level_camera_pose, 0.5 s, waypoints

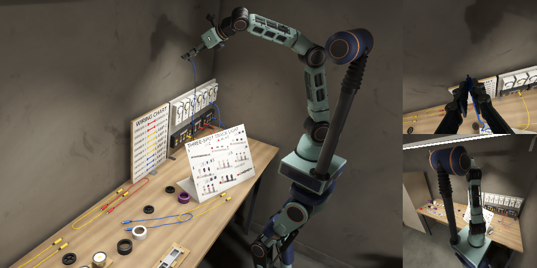R -18 361 1357, -65 66 37, 49 0 87, 10. Base. Camera 1036, 5 48 88, 99 -10 0
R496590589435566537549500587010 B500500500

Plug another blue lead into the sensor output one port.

R495590589435566537549500587000 B501497500
